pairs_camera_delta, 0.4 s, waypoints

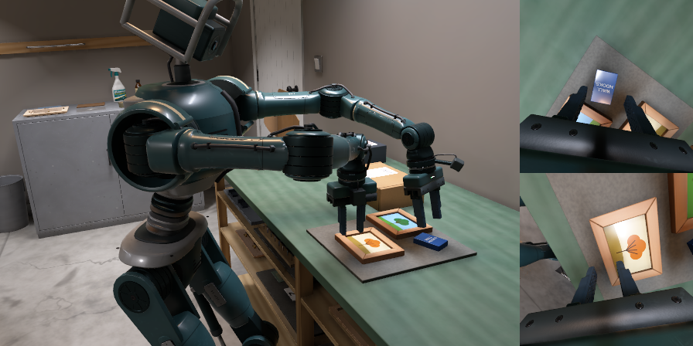R 226 136 1130, 6 95 31, 97 -13 20, 34. L 424 113 1146, 19 97 14, -75 24 -61, 63. Base. Camera 560, -5 -95 -30

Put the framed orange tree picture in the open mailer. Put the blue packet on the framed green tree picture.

R: position x=+3 y=+33 z=+21 rotation rx=-0.6 ry=-3.5 rz=-1.0 | L: position x=+5 y=+28 z=+10 | base forward=+0 left=+0 turn_left=+0.0
